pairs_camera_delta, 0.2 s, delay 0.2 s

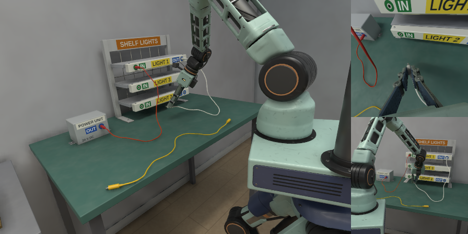R -18 -67 1045, -46 75 48, 33 -36 88, 12. Base. Camera 1193, -9 -93 -34

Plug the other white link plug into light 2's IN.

position x=-56 y=-10 z=+40 rotation rx=+2.1 ry=+16.4 rz=+6.1 grip=-12
